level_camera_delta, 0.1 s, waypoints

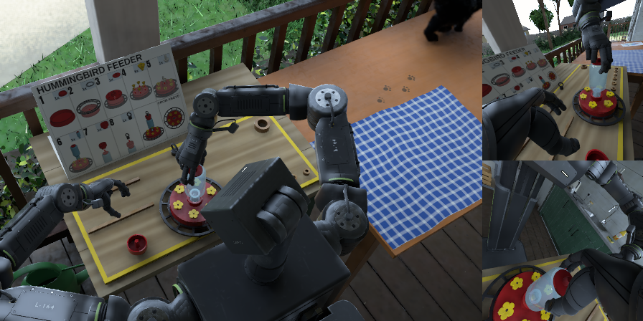R -32 1091 742, 2 100 0, -42 1 -91, 50, tips 13 7 105, 20 69 105, 5 70 105, -8 33 50, -18 33 45. L -215 1107 648, 49 87 -7, -15 0 -99, 50, tips 13 -8 104, 20 -71 105, 5 -70 105, -8 -34 55, -18 -33 50. Base. Camera 1281, 7 81 59, 100 -8 0

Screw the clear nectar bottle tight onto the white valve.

R500508500500536500485t503543487i498477495m500479494r500500499l500501499 L499501501500500501499t500500501i500499500m500500500r500500501l500501500 B500500500
